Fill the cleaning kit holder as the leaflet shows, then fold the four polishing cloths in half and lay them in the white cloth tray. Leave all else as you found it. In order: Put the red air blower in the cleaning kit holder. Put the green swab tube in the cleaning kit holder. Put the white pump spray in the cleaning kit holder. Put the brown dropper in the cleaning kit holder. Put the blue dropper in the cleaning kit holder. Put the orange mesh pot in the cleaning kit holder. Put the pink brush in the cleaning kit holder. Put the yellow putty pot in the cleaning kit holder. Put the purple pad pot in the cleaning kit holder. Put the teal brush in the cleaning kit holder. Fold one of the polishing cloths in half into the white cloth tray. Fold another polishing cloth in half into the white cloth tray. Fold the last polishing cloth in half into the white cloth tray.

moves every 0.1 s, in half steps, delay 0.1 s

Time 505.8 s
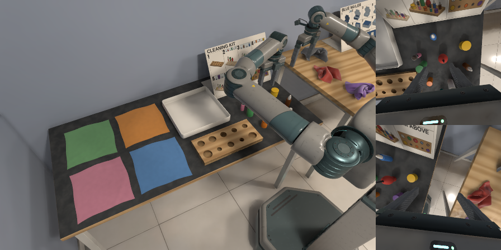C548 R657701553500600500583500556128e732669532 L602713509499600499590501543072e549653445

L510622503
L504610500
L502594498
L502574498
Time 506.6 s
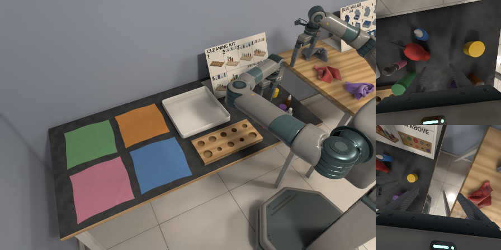C548 R657701553500600500583500556128e732669532 L604740511499600500590501543072e550667446

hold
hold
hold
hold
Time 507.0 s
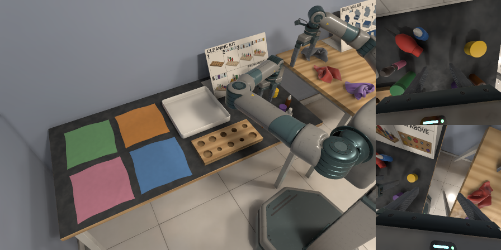C548 R657701553500600500583500556128e732669532 L604742511500600500590501543072e550668446

hold
L500496496
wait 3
L500496496
L500486496
L500474496
L500450498
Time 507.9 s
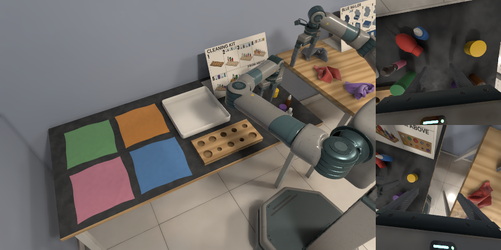C548 R657701553500600500583500556128e732669532 L604740510500600500590501543072e549667445

L500430498
L498410498
L498398498
L500396496
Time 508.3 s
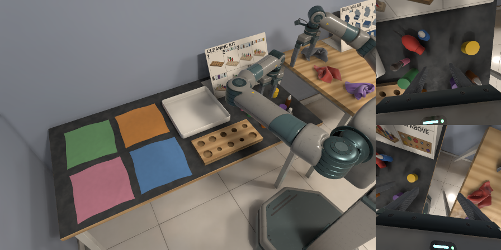C548 R657701553500600500583500556128e732669532 L604732510499600500590500543072e549662445

L500402496
L498422498500498498500
L494444498498496498497
L486468501498492496500
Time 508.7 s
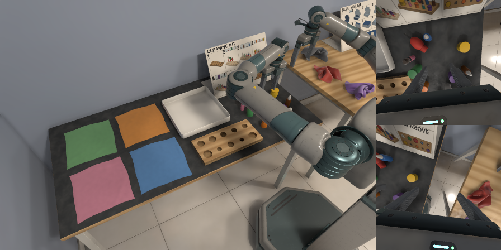C548 R657701553500600500583500556128e732669532 L604717510500600500590500543072e549653445

L480486503496488494500
L470498506494484492500
L465504510491480490500
L459506510491474488500
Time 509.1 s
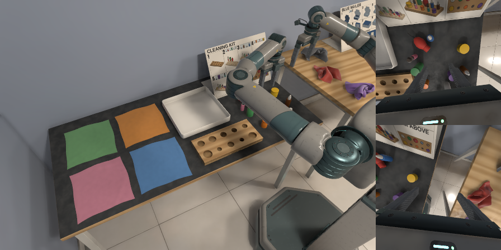C548 R657701553500600500583500556128e732669532 L601713511502600498588499548069e548652445

L453508513489470487496
L445508515489466485500
L441508517487464485500
L437508518487462483500
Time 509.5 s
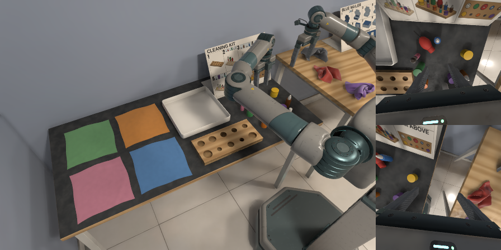C548 R657701553500600500583500556128e732669532 L594714514510599493579496561065e547655444

L437510520487460483497
L435510520487460483500
L435510522487460483500
L435508522485460483500
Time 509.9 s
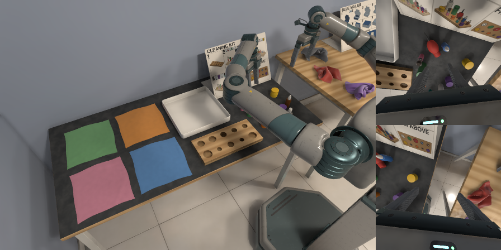C548 R657701553500600500583500556128e732669532 L584716517522597489564495577062e546658443

L437508520485462483497
L441508519487462485500
L443508519489466487500
L449506517489468489500
